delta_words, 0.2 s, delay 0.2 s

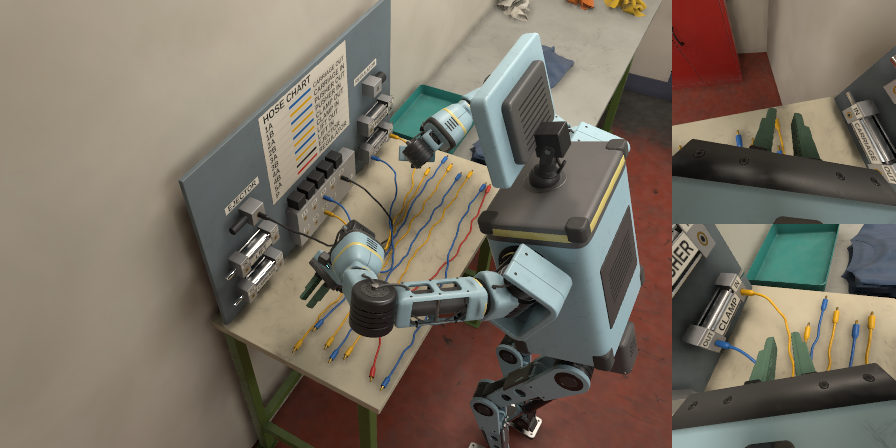R 187 1348 1591, 6 66 75, 99 3 -10, 22. L -144 1310 987, -64 64 -43, -56 0 83, 22. Base. Camera 1489, -4 72 69, 100 6 0

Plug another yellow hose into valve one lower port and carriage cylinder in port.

R right 42 down 24 away 39 cw 17 tipright 1 L right 7 down 64 near 11 ccw 17 B500500500
